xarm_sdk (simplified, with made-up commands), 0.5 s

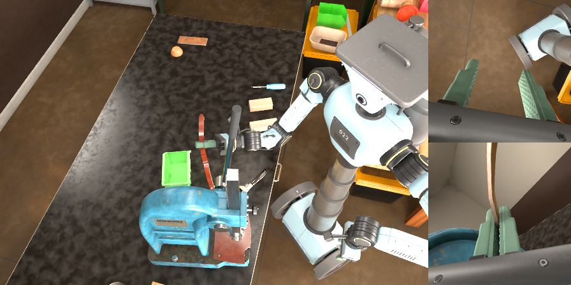R 581 -245 414, 93 -32 20, -12 -74 -67, 3. L 335 303 287, 7 -8 -99, -71 -70 1, 51. Camera 797 441 1537, -20 -50 -84, -87 48 -8
right.set_servo_cartesian([580.7, -244.9, 414.5, -73.4, -46.0, -121.4])
right.set_gripper_position(25)
left.set_servo_cartesian([335.3, 302.9, 287.4, 179.4, -6.2, -45.1])
left.set_gripper_position(392)

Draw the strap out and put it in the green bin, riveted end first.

right.set_servo_cartesian([647.4, -348.0, 412.7, -83.0, -53.4, -118.7])
right.set_gripper_position(0)
